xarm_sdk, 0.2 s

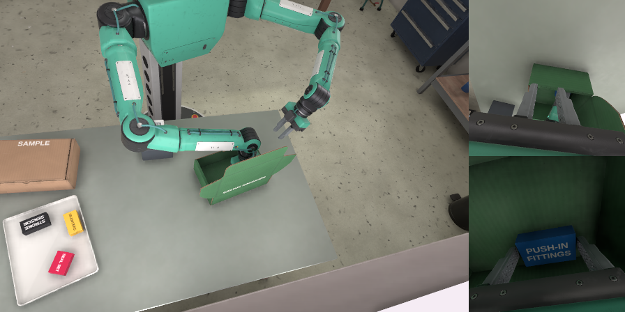R 657 -22 24, 25 -4 -97, 13 99 -1, 93. L 599 161 152, -5 -46 -88, 99 -12 1, 30. Base. Camera 976 -491 1058, -35 40 -85, 54 82 17
right.set_servo_cartesian([657.3, -21.5, 23.6, -179.7, 14.5, 172.5])
right.set_gripper_position(715)
left.set_servo_cartesian([599.5, 160.7, 152.1, 179.5, 27.9, 82.6])
left.set_gripper_position(233)
base.move(0.0, 0.0, 0.0)

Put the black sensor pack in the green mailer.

right.set_servo_cartesian([652.3, -22.1, 69.4, -179.6, 14.5, 172.5])
left.set_servo_cartesian([599.7, 160.7, 152.0, 179.5, 27.9, 82.6])
